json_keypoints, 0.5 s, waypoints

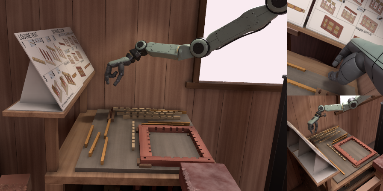R 823 -292 250, 20 25 -95, 98 -11 18, 9, tips 20 36 149, 21 76 150, 8 52 90, -14 48 80. Base. Camera 764 1267 592, -8 -96 -26, -100 7 5
{"arm": {"points": [798.6, -322.4, 363.5, 808.6, -290.7, 247.3, 836.8, -293.9, 252.4], "thumb": [19.7, 36.1, 148.8], "index": [20.7, 76.1, 150.5], "middle": [7.8, 52.1, 89.5], "ring": [-13.5, 48.3, 80.4]}, "base": [0.0, 0.0, 0.000]}

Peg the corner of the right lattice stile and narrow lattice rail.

{"arm": {"points": [799.5, -322.3, 236.3, 809.4, -290.5, 120.1, 838.0, -293.8, 125.3], "thumb": [19.7, 35.7, 148.0], "index": [21.0, 75.0, 149.9], "middle": [7.8, 52.3, 89.6], "ring": [-13.5, 48.4, 80.4]}, "base": [0.1, 0.0, 0.000]}
